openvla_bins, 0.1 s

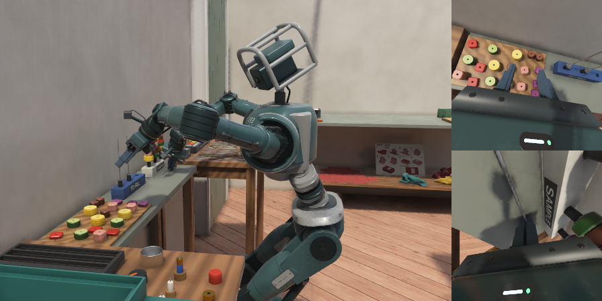R -255 77 1872, -25 70 67, -91 -40 8, 2. L -330 34 1292, -67 70 25, 15 -20 97, 46. Base. Camera 1264, 0 -98 -21

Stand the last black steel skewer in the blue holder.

129 124 127 126 129 129 0 128 128 128 128 128 128 106 128 128 128
